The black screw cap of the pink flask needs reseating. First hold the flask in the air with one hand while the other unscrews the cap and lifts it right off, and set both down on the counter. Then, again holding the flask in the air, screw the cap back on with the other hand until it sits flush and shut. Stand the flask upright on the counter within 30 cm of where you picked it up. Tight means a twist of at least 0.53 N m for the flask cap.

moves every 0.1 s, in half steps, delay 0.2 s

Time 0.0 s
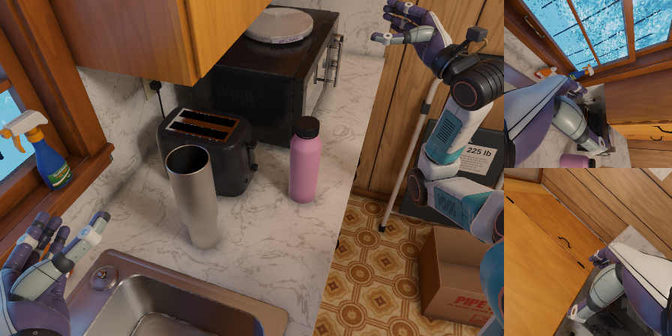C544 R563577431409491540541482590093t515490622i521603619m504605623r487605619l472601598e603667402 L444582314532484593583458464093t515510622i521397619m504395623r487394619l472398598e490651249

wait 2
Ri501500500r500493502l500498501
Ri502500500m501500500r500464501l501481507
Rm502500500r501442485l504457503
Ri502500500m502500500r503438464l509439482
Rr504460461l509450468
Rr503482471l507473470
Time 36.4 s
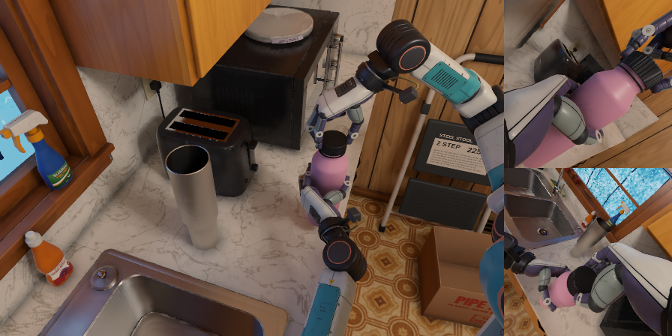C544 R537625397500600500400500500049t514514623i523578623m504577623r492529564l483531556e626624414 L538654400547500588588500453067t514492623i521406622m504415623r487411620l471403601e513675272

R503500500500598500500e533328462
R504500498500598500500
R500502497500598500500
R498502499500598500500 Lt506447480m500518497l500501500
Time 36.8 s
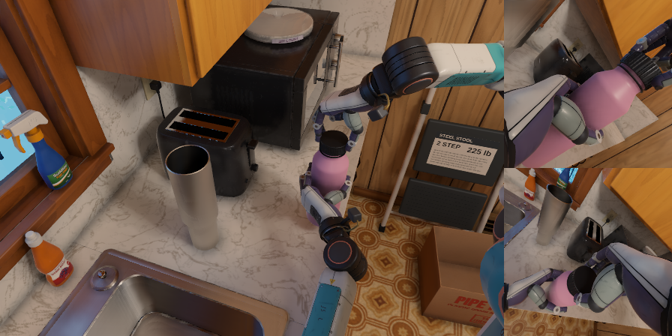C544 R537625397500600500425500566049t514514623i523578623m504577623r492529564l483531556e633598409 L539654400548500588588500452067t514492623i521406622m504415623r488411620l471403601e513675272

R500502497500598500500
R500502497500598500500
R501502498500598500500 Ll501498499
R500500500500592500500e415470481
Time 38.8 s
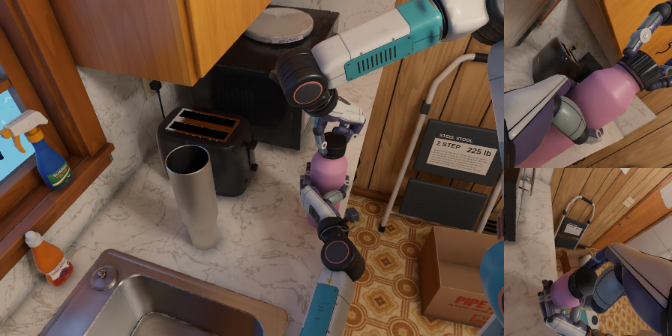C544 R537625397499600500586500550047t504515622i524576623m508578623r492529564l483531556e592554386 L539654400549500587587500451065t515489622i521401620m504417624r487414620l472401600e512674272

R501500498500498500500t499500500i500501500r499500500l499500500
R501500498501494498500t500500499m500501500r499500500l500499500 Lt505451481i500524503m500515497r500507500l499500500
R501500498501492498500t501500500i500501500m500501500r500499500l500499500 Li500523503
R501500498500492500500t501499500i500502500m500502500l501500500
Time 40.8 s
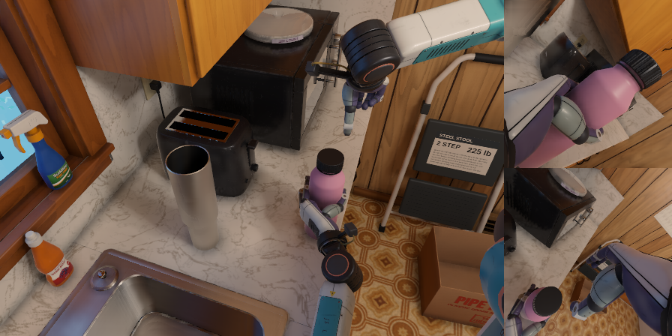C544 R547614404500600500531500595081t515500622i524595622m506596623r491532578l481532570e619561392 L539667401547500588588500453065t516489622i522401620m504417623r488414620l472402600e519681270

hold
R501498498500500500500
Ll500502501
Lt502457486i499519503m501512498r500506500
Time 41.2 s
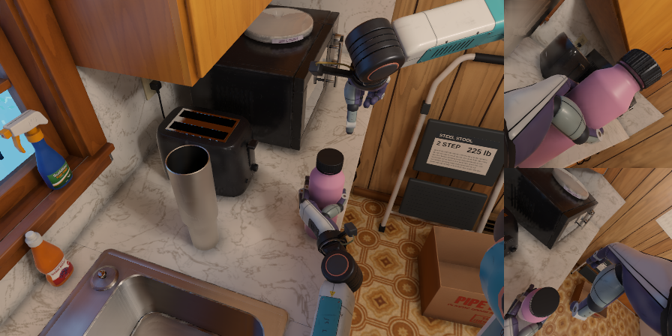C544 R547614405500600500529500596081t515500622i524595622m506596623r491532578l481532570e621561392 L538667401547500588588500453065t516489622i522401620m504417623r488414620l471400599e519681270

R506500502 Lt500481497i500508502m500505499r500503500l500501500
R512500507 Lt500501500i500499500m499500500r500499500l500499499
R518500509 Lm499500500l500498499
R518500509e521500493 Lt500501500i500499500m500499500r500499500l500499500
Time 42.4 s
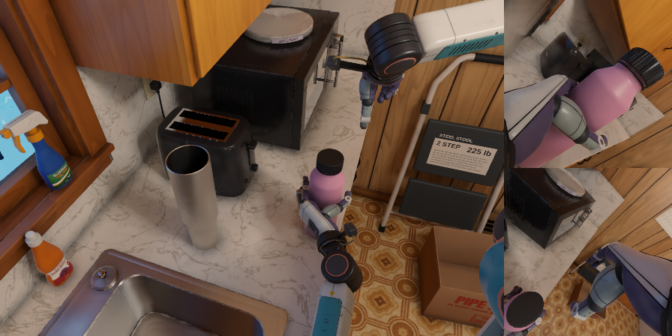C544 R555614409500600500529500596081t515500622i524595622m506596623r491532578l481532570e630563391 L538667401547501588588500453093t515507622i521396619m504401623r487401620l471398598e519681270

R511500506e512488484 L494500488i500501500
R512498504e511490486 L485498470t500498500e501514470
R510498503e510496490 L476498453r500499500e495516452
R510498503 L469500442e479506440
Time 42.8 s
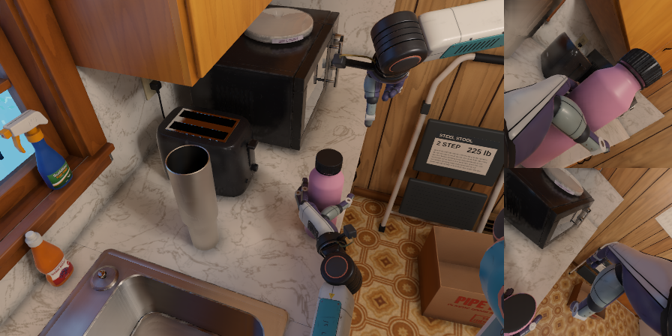C544 R558614411500600500529500596081t515500622i524595622m506596623r491532578l481532570e633563389 L538667399547501588588500453093t515511622i521396619m504395623r487395619l471398598e518682269

R508498503 L464492436e468494434
R506500502 L464486433e467488433
R506500502 L464480430e474492430
L465476431e478492431
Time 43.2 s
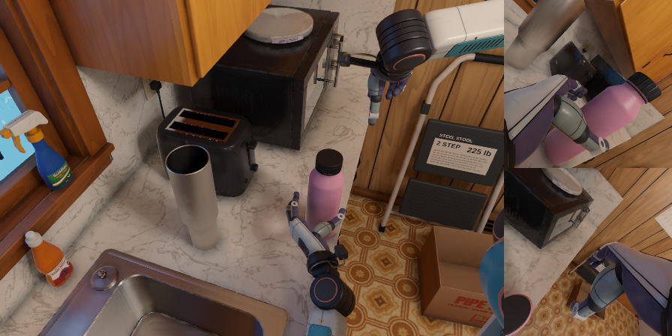C544 R560614411500600500529500596081t515500622i524595622m506596623r491532578l481532570e635563388 L530666386547501588588500453093t515510622i521397619m504395623r487394619l471398598e514683256

R503498500 L472478445e481486444
R503498500 L480482464e484486462
L489490481e491492480
Le498498493
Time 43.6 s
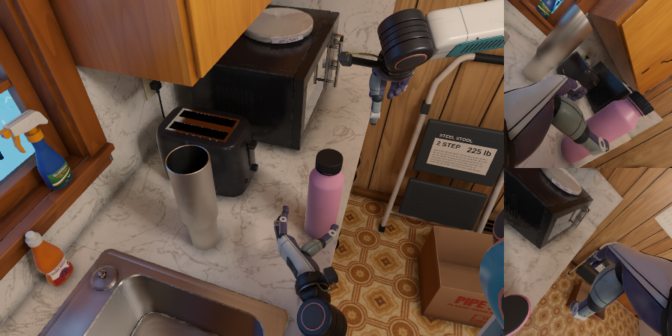C544 R560614412500600500529500596081t515500622i524595622m506596623r491532578l481532570e636563388 L524661372547501588588500453093t515510622i521397619m504395623r487394619l471398598e509680242

hold
L500498500
hold
hold
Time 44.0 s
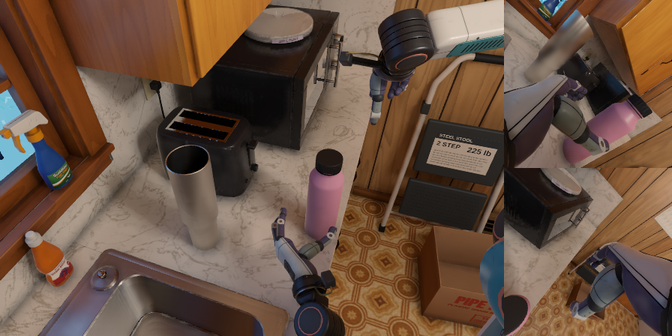C544 R561614412500600500529500596081t515500622i524595622m506596623r491532578l481532570e636563388 L523661371547501588588500453093t515510622i521397619m504395623r487394619l471398598e508679239

hold
hold
hold
hold
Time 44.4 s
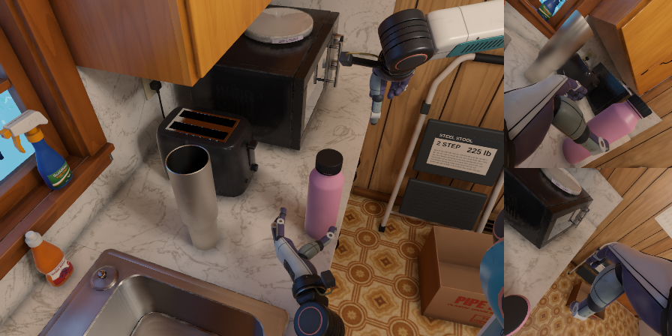C544 R561614412500600500529500596081t515500622i524595622m506596623r491532578l481532570e636563388 L523661371547500588588500453093t515510622i521397619m504395623r487394619l471398598e508679240

hold
hold
hold
hold
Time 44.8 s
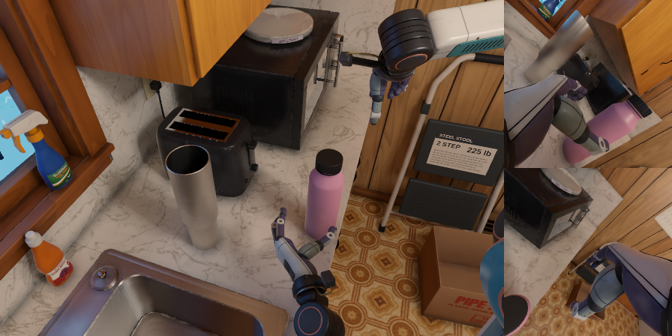C544 R561614412500600500529500596081t515500622i524595622m506596623r491532578l481532570e636563388 L523661371547500588588500453093t515510622i521397619m504395623r487394619l471398598e508679240

done
